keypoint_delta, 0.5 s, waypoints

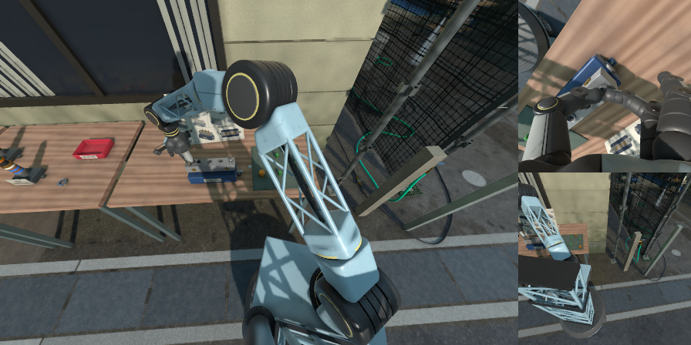R -356 666 538, 0 100 -1, -72 1 69, 2, tips 0 -15 158, 30 97 175, 0 10 160, -30 98 175. Base. Camera 1625, 0 82 57, 100 0 0

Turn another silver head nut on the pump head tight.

R501501500482501499519501502t500505498i500497501m500493496r500497502 B500500500
